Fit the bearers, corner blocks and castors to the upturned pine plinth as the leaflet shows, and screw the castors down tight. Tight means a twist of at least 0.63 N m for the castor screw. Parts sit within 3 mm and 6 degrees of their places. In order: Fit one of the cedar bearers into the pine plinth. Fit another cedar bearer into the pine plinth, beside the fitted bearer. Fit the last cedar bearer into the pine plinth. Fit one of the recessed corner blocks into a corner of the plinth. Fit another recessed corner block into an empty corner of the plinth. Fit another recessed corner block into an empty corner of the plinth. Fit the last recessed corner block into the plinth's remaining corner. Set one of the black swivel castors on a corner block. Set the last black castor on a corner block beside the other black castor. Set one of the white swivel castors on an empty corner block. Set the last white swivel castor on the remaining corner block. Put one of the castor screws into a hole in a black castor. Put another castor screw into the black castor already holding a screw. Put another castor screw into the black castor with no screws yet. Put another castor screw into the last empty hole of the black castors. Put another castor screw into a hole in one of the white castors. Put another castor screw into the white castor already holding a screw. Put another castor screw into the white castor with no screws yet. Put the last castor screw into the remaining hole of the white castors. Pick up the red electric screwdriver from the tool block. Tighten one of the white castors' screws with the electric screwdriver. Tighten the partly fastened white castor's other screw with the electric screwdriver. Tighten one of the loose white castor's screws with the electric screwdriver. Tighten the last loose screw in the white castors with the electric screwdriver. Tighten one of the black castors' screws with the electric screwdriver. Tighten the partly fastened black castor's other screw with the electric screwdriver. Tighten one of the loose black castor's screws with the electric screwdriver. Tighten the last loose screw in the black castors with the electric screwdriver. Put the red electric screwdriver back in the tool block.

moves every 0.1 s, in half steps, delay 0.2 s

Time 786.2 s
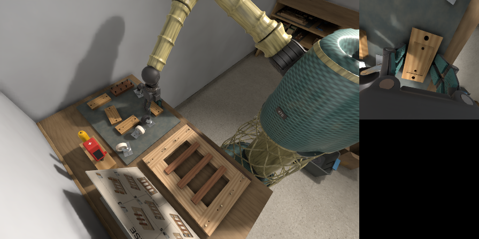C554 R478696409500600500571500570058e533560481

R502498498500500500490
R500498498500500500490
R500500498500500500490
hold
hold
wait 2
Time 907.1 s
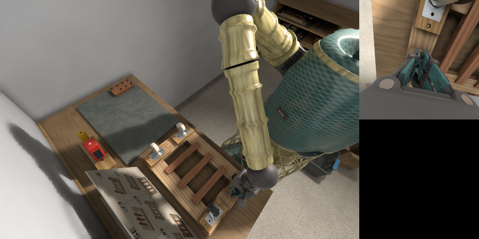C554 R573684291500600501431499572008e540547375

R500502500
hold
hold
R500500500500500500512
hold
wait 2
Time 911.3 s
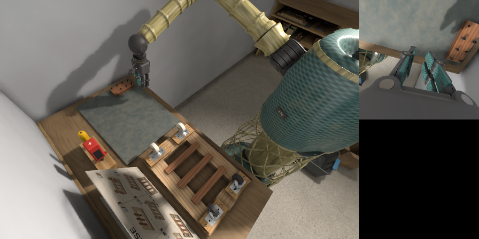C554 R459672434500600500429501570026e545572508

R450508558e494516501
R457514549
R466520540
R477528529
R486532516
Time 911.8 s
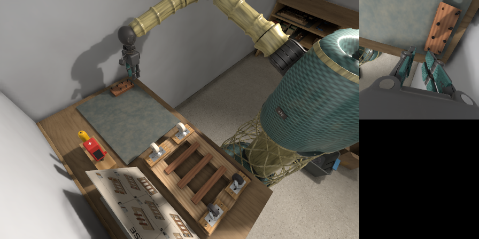C554 R446675451500600500428500569026e543577509

R493530507
R498522500
R502514498
R502510498
R502506498
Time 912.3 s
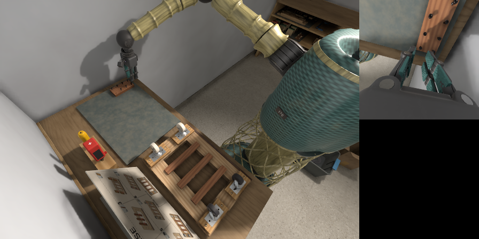C554 R443682455500600500428500569026e541579507

hold
R502500500
hold
hold
R500498498
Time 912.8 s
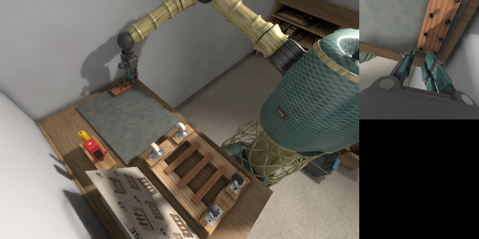C554 R443684455500600500428500570026e541580507

hold
hold
hold
hold
hold
R502498498
hold
R502498498
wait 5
R502510498
R502522498500502500500
R500528500e494518501
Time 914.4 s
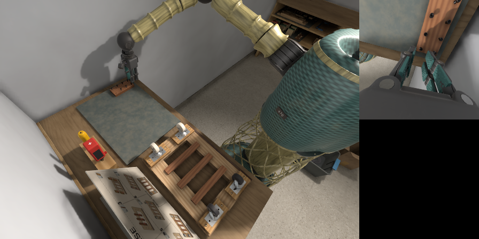C554 R443684455500600500428500570026e541580507

R500524500e494518501
R502520500e496510498
R500512498
hold
hold
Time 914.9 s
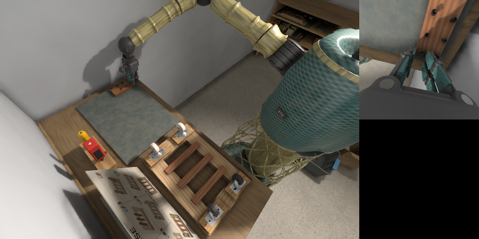C554 R443690455500600500429500570026e539583506

R502498500500500500474
hold
hold
hold
hold
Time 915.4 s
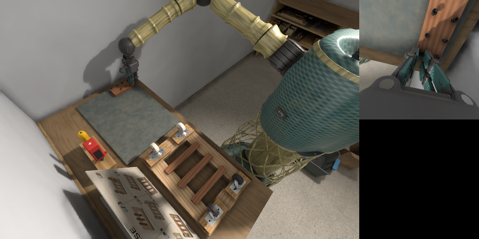C554 R443691455500600500429500570008e539583507

hold
R502488500
R502472498
R507454495
R515444488
R530456476
R543474467e518488516
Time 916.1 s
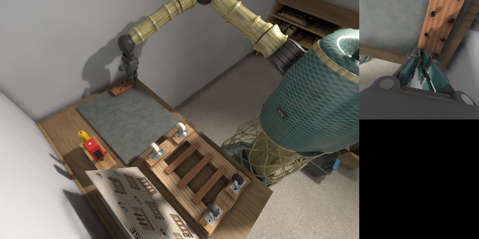C554 R444682454500600500429500570008e542579508

R561488453e518492518
R574492443e520486516
R589494431e520484514
R598492424e517486512
R604494420e513484507
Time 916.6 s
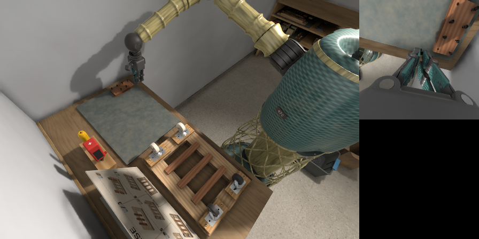C554 R459679443499600501429499570008e547575512

R604494420e508480499
R604494420498502498500e503478492
R603494418e498476486
R603492416e491474477
R599492416e486472467
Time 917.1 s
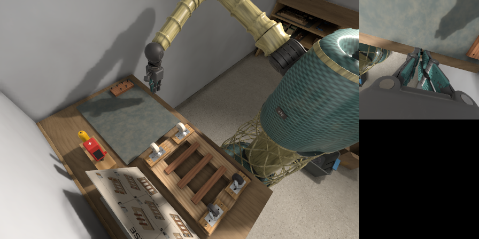C554 R486677422499600500429499571008e549569511

R599494414e481468460
R599494414e476468448
R599494412e471464439
R598494408e468462427
R594494409e466462417
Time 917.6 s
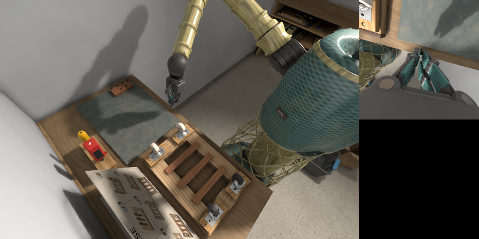C554 R512675400499600501429499571008e544560499

R592494407e465462409
R592494405e464462397
R590494403498502498500e467464389
R587494401e470468381
R587494399e475470374
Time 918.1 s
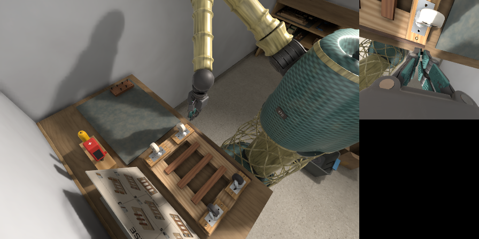C554 R537674376499600501430499571008e535549473

R583494398e481474367
R580494394e486478363
R578492392e492482364
R578494390e500486363
R574494393e507490368
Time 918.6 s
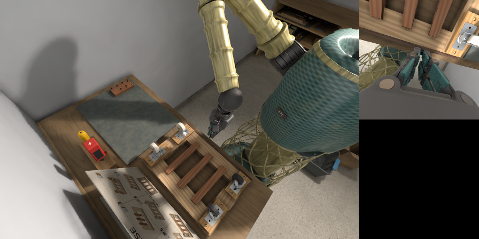C554 R560672349499600501430499571008e531541436

R571494397500502498500e512492376
R564494406e514498390
R559496415e515502404
R550498426498500498500
R543500437
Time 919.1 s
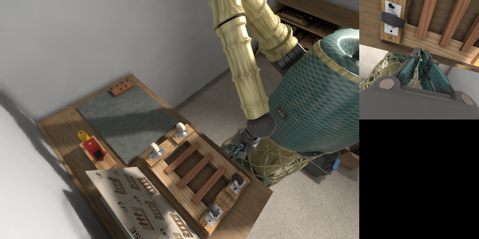C554 R578670323499600501431498572008e535539404

R536506448e513506440
R529510458e507512453
R519518472
R510522483
R507522493
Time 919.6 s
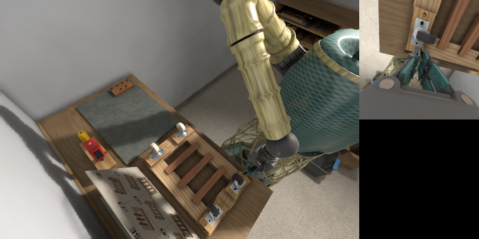C554 R588672309499600501431499572008e538541388

R504520498
R500516500
R500514500
R500512500
R500510500
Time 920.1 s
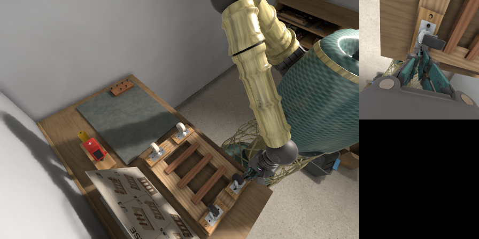C554 R589677307500600500431500572008e539543384

R500508500
R500506500
R500504500e494508501
Re494506503
hold
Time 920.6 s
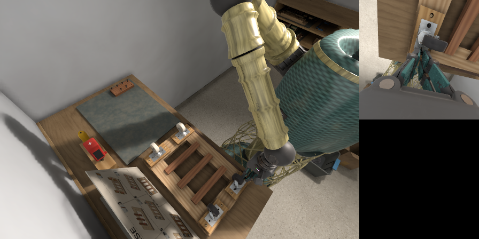C554 R589679307500600500431499572008e538544383

hold
hold
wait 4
R500502500
hold
hold
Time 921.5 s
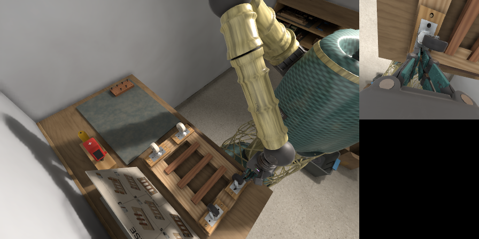C554 R589680307500600500431500572008e538544383

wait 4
R500502502
R502504502498500498500
R502506502
R500508502
R500508500
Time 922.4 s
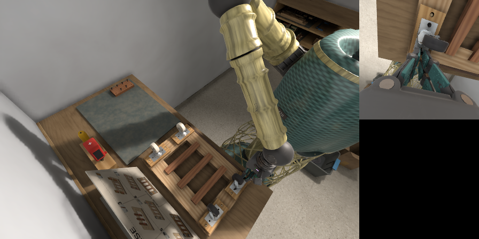C554 R589681308500600499431501572008e537545383

R502508500
R502510500
R500510500
R500508500
R500508500
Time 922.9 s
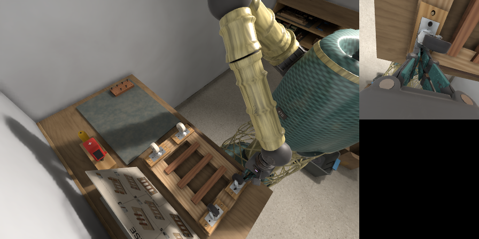C554 R589683308500600499431501572008e538546382

hold
hold
R500500500
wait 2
R500500500500500500512
hold
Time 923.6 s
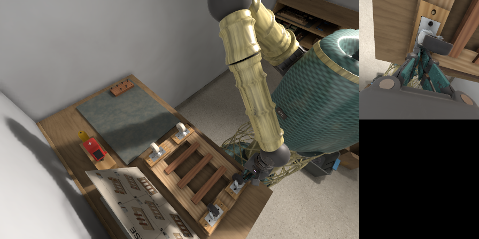C554 R589684308500600499431501572008e538546381

hold
hold
R500492500
R500480500e499492512
R498458502e499482528
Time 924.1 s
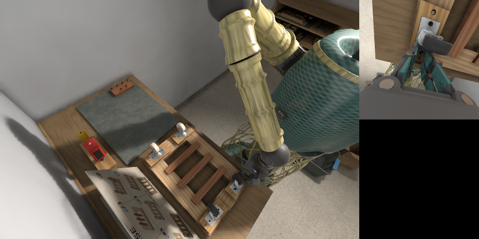C554 R589684308501600499431501572020e538546381

R493432505e500470548
R480422514e498468567
R463430528e491474582
R444450541e482488591
R424472553e477500597
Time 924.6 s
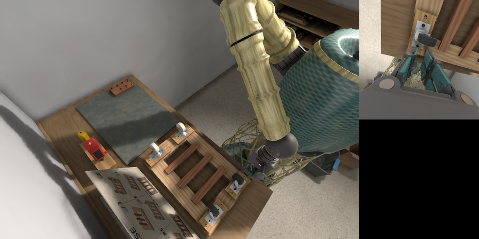C554 R585668311500600499431501572020e537539396

R409492563e472512606
R400502572e472520610
R394504577e477522613
R392504577500498502500e483524613
R392506577500498502503e489528612
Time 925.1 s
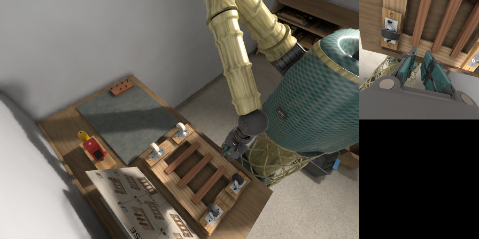C554 R558665330501600499430502572020e530542425

R390506577e494530605
R390506577502500502500e497530601
R388506577e501530597
R390506577e504530590
R390504577e508530584
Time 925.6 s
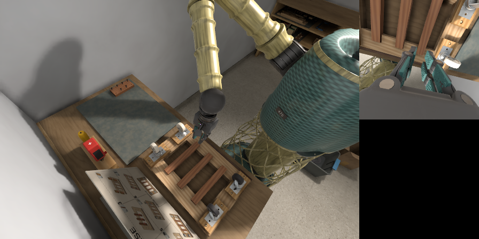C554 R531666349501600499430502571023e528551455

R390504577e509532577
R388506577e510532569
R388506577502498502500e509530561
R388506577e508530553
R392506575502500504503e507528545
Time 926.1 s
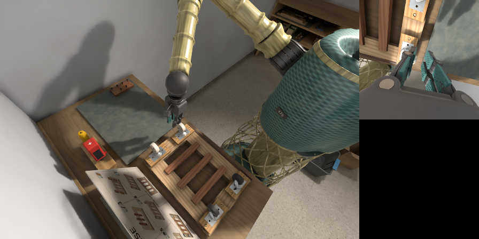C554 R502668370501600499429501571023e530560476

R390504577e507528540
R390502575500500502500e506526532
R390504575e501528524
R390506577502498502500e498528518
R388506577e495526511
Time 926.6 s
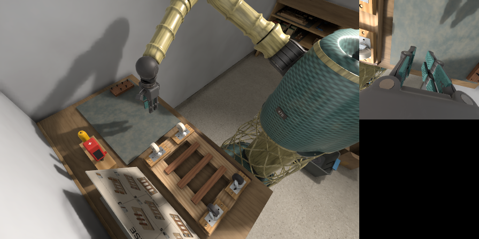C554 R470669393501600499429501570026e532568486

R390504575e493526505
R390504575e490526499
R390504575e485528492
R392504573
R395504570
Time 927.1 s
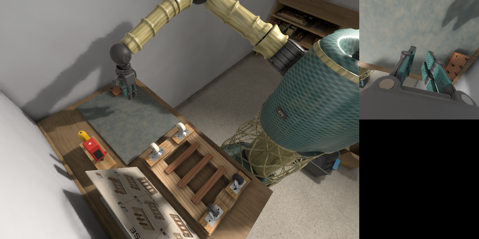C554 R443671412501600499429501570026e529576487

R403502565
R414504558502498504500e479530474
R423506549
R434514542
R447520532
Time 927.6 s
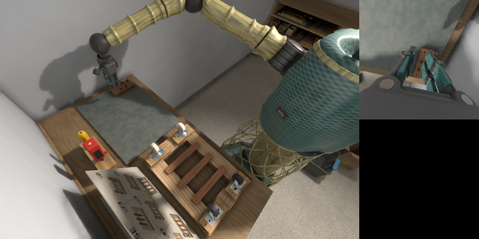C554 R419673429501600500428501569026e523584480

R462528520
R477532511
R488530503
R496524498
R500514498
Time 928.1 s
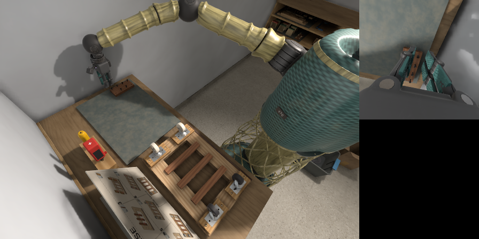C554 R410681435501600500428500569026e519591475

R502508498
R502506498
R500504498
hold
hold
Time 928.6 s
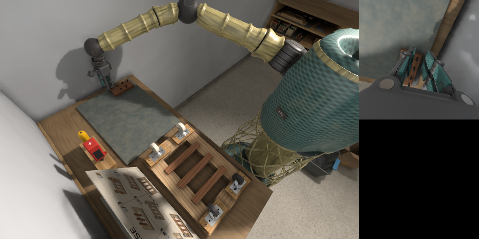C554 R410684435500600500428500569026e519592474

hold
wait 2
R504510498e501512506
R504522498500502500500
R502528500
R500524498
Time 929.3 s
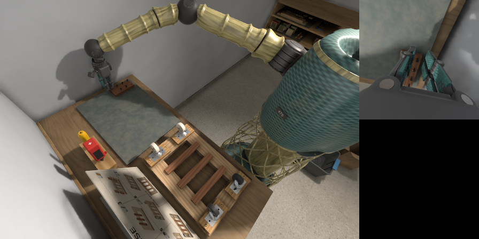C554 R410686435500600500428500570026e518594475

R502518498
R502510498
R502504500
hold
R502500498500500500474
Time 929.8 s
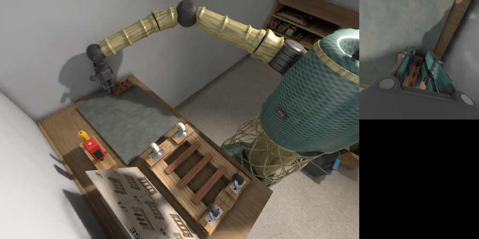C554 R410691435500600500429500570026e518596474

R502498498
hold
R500498500
hold
hold
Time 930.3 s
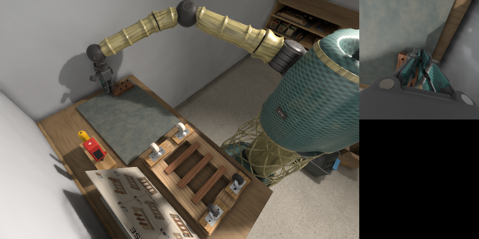C554 R410691435500600500429500570008e518596474

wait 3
R502498498
hold
R502496498
hold
hold
R502488500
R502472498
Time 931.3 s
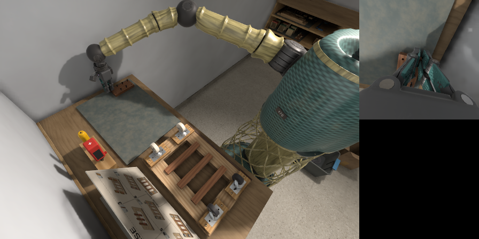C554 R410690435500600500429500570008e518595474

R503454494
R509444487
R515454472
R523472457e506480503
R532488442e504484500
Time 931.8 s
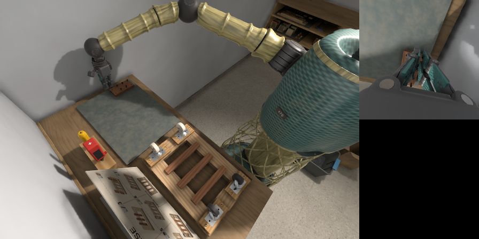C554 R412680432500600500429500570008e519589475

R538492427e504482496
R546490410e503476488
R555488399e500472480
R560490390e497472472
R561490386e499474472
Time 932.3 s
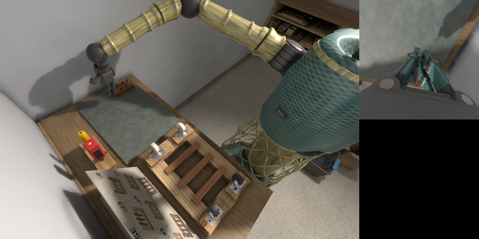C554 R423678411500600501429499570008e520583472

R563490386e494474462
R566490388498502498500e496474462
R565488386e495474456
R568490388e495476452
R570490389500500500500e494476448
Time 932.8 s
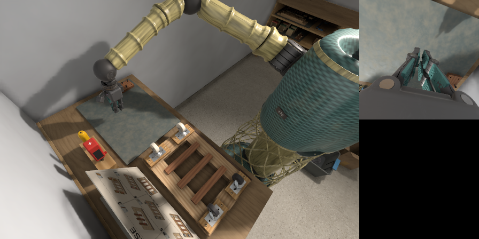C554 R440675381500600500429500571008e519576462

R572490389e494480444
R572490391e495478440
R572490393e497478438
R574490393e499478436
R578490394e500478434
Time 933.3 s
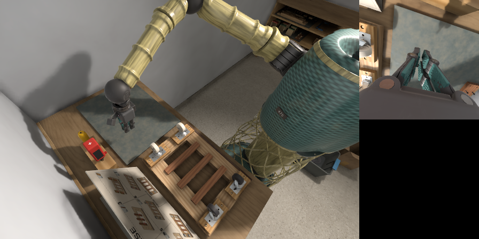C554 R459673352499600500429499571008e517569447

R579490396e502478431
R581490398e502482431
R583490398500502498500e506482429
R585492400e507484425
R587492401e511482424
